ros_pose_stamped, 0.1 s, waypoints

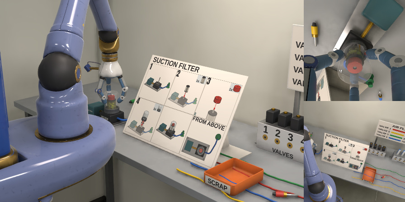R 434 278 912, -1 -1 -100, 100 3 -1, 46, tips 0 -30 146, 28 16 146, -27 16 146. Base. Camera -554 -1049 1448, 64 71 -31, 74 -67 -1
pose: {position: {x: 0.4342, y: 0.2781, z: 0.9121}, orientation: {x: -0.695, y: -0.719, z: 0.004, w: 0.001}}
gripper: {position: 0.0463}
thumb: {thumb_x: 0.0000, thumb_y: -0.0302, thumb_z: 0.1458}
index: {index_x: 0.0278, index_y: 0.0156, index_z: 0.1456}
middle: {middle_x: -0.0272, middle_y: 0.0155, middle_z: 0.1457}
base: {forward: 0.0000, left: 0.0000, turn_left: 0.000}

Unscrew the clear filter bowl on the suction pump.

pose: {position: {x: 0.4361, y: 0.2778, z: 0.9123}, orientation: {x: -0.409, y: -0.913, z: 0.004, w: 0.005}}
gripper: {position: 0.0321}
thumb: {thumb_x: 0.0000, thumb_y: 0.0004, thumb_z: 0.1297}
index: {index_x: -0.0076, index_y: -0.0069, index_z: 0.1234}
middle: {middle_x: 0.0105, middle_y: -0.0032, middle_z: 0.1219}
base: {forward: 0.0002, left: -0.0003, turn_left: 0.000}
